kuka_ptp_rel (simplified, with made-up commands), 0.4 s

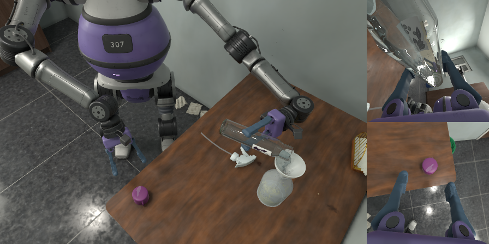R joints 87 2 -114 65 -111 41 -122, 640 58 125, 50 27 -82, 40 -92 -6, 85. L joints 52 41 -20 32 127 -87 -11, 642 434 253, 46 -88 -6, -8 -11 99, 50. Torso joints 256. Camera 1074 215 908, -61 3 -79, 5 100 0

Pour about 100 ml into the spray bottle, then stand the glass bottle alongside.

R: PTP_REL {A1 -0.07, A2 -0.04, A3 -0.02, A4 -0.08, A5 -0.03, A6 -0.04, A7 -0.01}
L: PTP_REL {A1 -1.01, A2 1.75, A3 -3.16, A4 3.37, A5 -2.95, A6 4.22, A7 -12.23}
L: GRIP(40.8)
